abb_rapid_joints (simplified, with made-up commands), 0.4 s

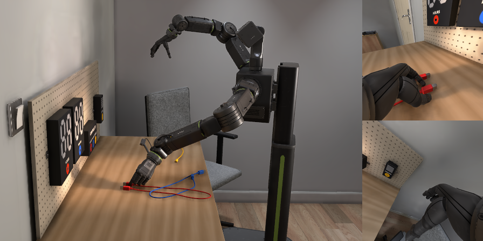R joints 147 21 -124 79 116 -69 48, 562 -95 450, 0 0 -100, 100 0 0, 81, tips 13 -10 103, 18 89 104, 3 90 105, -11 90 102, -24 88 86. L joints 17 84 -46 95 22 -56 151, 464 606 14, 58 6 -81, 11 -99 0, 12, tips 12 -22 104, 13 -57 105, 5 -37 63, -8 -34 56, -18 -33 50. Torso joints 677. Base. Camera -87 2039 654, 23 -94 -24, -97 -25 3
T_ROB_R: MoveAbsJ [147.4,20.6,-124.4,78.9,115.6,-69.0,47.7], v10, fine, tool0;
T_ROB_R: g_MoveTo 80.6;
T_ROB_R: Set_thumb [12.5,-10.3,103.3];
T_ROB_R: Set_index [17.7,89.0,104.3];
T_ROB_R: Set_middle [3.3,89.6,105.3];
T_ROB_R: Set_ring [-10.5,89.9,102.2];
T_ROB_R: Set_little [-23.7,87.8,85.8];
T_ROB_L: MoveAbsJ [16.6,84.2,-45.8,94.9,22.3,-56.5,151.1], v10, fine, tool0;
T_ROB_L: g_MoveTo 12.2;
T_ROB_L: Set_thumb [12.3,-21.7,104.3];
T_ROB_L: Set_index [12.9,-56.6,105.4];
T_ROB_L: Set_middle [5.5,-36.6,62.5];
T_ROB_L: Set_ring [-8.4,-33.6,55.8];
T_ROB_L: Set_little [-17.9,-32.8,50.1];
Set_torso [677.5];
Set_base [0.0,0.0,0.0];

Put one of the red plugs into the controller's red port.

T_ROB_L: MoveAbsJ [16.5,84.1,-45.8,94.9,22.2,-56.5,151.2], v10, fine, tool0;
T_ROB_L: g_MoveTo 4.9;
T_ROB_L: Set_thumb [12.4,-26.7,104.2];
T_ROB_L: Set_index [12.9,-51.6,105.4];
T_ROB_L: Set_middle [5.4,-36.6,62.8];
T_ROB_L: Set_ring [-8.4,-33.3,55.7];
T_ROB_L: Set_little [-18.1,-32.8,50.1];
Set_base [0.1,-0.1,0.0];
